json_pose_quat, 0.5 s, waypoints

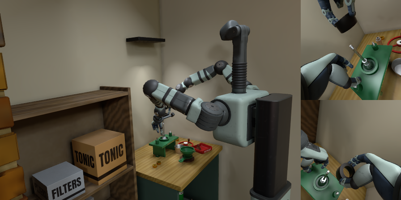R 612 -40 268, -9 26 -96, 95 33 0, 45, tips 13 12 104, 21 69 106, 6 70 105, -8 37 47. L 577 48 159, -4 -17 -98, -97 23 0, 21, tips 13 -16 104, 13 -62 105, 6 -37 59, -8 -35 52. Base. Camera -462 957 639, 76 -62 -18, -64 -77 -5
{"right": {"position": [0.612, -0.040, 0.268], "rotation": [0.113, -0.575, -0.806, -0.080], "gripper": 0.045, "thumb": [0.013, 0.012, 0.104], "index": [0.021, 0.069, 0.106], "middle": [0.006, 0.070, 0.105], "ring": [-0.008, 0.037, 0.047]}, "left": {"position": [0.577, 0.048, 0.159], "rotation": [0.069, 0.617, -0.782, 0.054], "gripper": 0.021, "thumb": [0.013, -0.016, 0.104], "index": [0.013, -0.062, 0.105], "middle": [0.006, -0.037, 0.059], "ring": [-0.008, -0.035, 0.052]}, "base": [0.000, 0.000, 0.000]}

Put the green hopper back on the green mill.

{"right": {"position": [0.589, 0.001, 0.219], "rotation": [0.118, -0.511, -0.848, -0.070], "gripper": 0.030, "thumb": [0.014, 0.033, 0.099], "index": [0.019, 0.054, 0.104], "middle": [0.005, 0.063, 0.104], "ring": [-0.008, 0.036, 0.047]}, "left": {"position": [0.554, 0.137, 0.171], "rotation": [0.000, 0.659, -0.752, 0.003], "gripper": 0.020, "middle": [0.006, -0.037, 0.063], "ring": [-0.008, -0.034, 0.055]}}
